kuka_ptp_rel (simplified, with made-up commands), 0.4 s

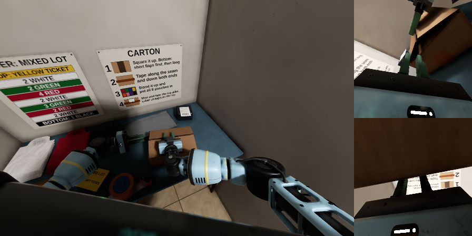R joints 65 1 -100 80 -23 -67 100, 522 124 141, 93 29 -22, -30 95 0, 30. L joints 20 40 -17 77 132 -57 13, 488 273 123, 47 -88 -9, -34 -8 -94, 16. Torso joints 517. Base. Head 9 41. Camera 95 12 650, 74 11 -66, 15 -99 0

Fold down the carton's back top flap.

R: PTP_REL {A1 6.62, A2 2.55, A3 4.97, A4 11.89, A5 11.95, A6 -6.01, A7 -8.95}
L: PTP_REL {A1 -0.01, A2 -0.10, A3 -0.08, A4 -0.25, A5 -0.02, A6 -0.07, A7 -0.08}
